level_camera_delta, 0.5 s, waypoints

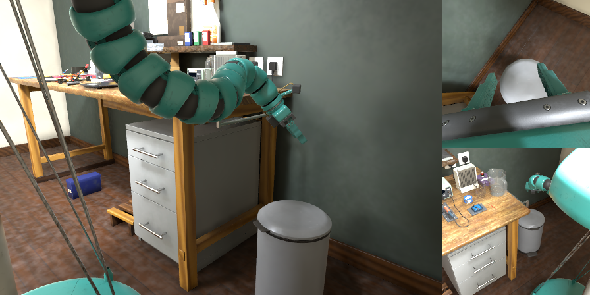R 248 245 967, 64 77 4, 6 0 -100, 70. Camera 892, 0 28 96, 100 0 0

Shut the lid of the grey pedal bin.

done
